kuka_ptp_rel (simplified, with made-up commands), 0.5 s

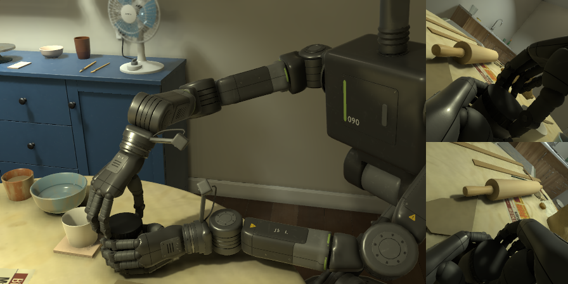R joints 87 22 -65 71 54 -70 27, 692 -97 90, 0 0 -100, 96 29 0, 66, tips 16 4 125, 21 85 125, 4 84 125, -13 77 121, -28 88 110. L joints 59 5 -64 67 -37 -30 162, 701 -110 50, 51 -84 -17, -86 -50 -10, 53, tips 15 -9 123, 21 -78 125, 4 -78 125, -12 -79 121, -27 -81 109. Torso joints 170. Camera 932 614 586, -49 -77 -41, -84 54 0

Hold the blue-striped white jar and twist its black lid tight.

R: PTP_REL {A1 1.90, A2 -8.17, A3 -3.30, A4 -4.03, A5 -15.50, A6 -17.70, A7 37.25}
R: GRIP(49.8)
R: SET_index({index_x 0.1, index_y -1.0, index_z -0.2})
L: PTP_REL {A1 -2.54, A2 -5.26, A3 2.68, A4 -1.23, A5 -5.20, A6 -11.81, A7 -0.07}
L: GRIP(34.7)
L: SET_thumb({thumb_x 0.9, thumb_y 0.1, thumb_z 0.0})
L: SET_middle({middle_x -0.6, middle_y 0.6, middle_z -1.1})
L: SET_little({little_x -1.0, little_y 1.4, little_z 0.1})
